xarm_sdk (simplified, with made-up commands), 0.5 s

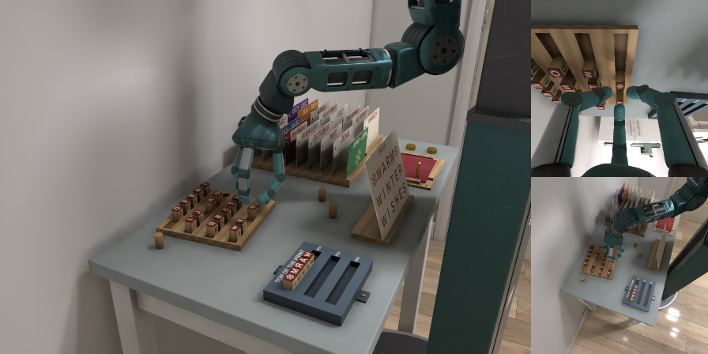R 267 240 59, -11 40 -91, -96 20 21, 25, tips 0 -21 153, 18 10 152, -18 10 152. Base. Camera -238 854 472, 55 -72 -43, -80 -60 -1
arm.set_servo_cartesian([267.2, 240.4, 59.5, 167.2, 20.8, -106.4])
arm.set_gripper_position(142)
arm.move_thumb(0.0, -21.1, 152.6)
arm.move_index(17.8, 10.3, 152.5)
arm.move_middle(-17.5, 10.1, 152.4)
base.move(0.0, 0.0, 0.0)

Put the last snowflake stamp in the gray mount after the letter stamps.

arm.set_servo_cartesian([265.7, 241.4, 42.7, 167.4, 20.8, -106.4])
arm.set_gripper_position(143)
arm.move_index(18.2, 9.9, 152.6)
arm.move_middle(-17.7, 10.6, 152.6)
base.move(0.1, 0.0, 0.0)
